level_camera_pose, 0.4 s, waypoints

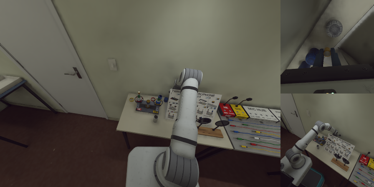R 345 790 669, -2 100 0, 56 1 -83, 19. Base. Camera 849, 0 72 69, 100 0 0
R586697417498600500556501417019 B500500500

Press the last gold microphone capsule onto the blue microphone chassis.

R565665418495600495577500436010
